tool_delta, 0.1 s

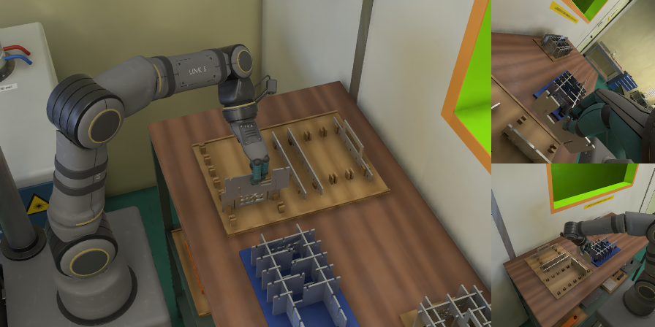R 18 878 809, 0 100 0, 32 0 -95, 0, tips 13 34 104, 17 45 105, 3 45 106. Base. Camera 1015, 0 72 69, 100 0 0

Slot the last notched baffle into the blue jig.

R500499498500500500501t501511496i500494498m501496498 B500500500
